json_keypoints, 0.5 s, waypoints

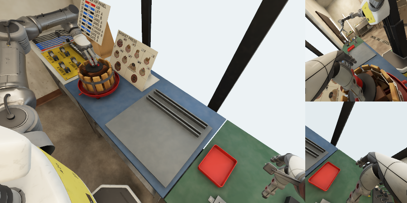R 557 -360 306, 0 0 -100, 100 0 0, 104, tips 9 -10 133, 25 112 135, 7 113 135, -11 113 131. L 481 630 240, 0 -19 -98, -5 98 -19, 104, tips 9 8 133, 26 -112 135, 7 -113 135, -11 -43 71. Base. Camera 211 -175 782, 47 44 -77, 71 -70 3
{"right": {"points": [556.7, -359.8, 425.6, 494.7, -359.9, 305.7, 618.4, -359.9, 305.6], "thumb": [8.8, -10.0, 133.1], "index": [24.9, 112.3, 134.9], "middle": [6.5, 112.7, 135.3], "ring": [-11.4, 113.1, 131.3]}, "left": {"points": [481.1, 652.3, 357.7, 478.2, 690.4, 228.2, 484.3, 569.1, 251.4], "thumb": [9.1, 8.4, 132.5], "index": [25.8, -112.3, 134.7], "middle": [7.0, -112.8, 135.3], "ring": [-10.6, -43.2, 70.9]}, "base": [0.0, 0.0, 0.000]}

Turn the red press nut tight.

{"right": {"points": [559.0, -359.2, 424.7, 496.8, -359.2, 304.9, 620.5, -359.2, 304.6]}, "left": {"points": [467.1, 644.6, 380.1, 465.8, 682.9, 250.8, 469.7, 561.9, 273.6], "thumb": [8.0, 15.2, 130.2], "index": [25.8, -112.4, 134.7], "middle": [6.9, -113.0, 135.3], "ring": [-10.6, -43.8, 70.4]}, "base": [0.5, 0.1, -0.002]}
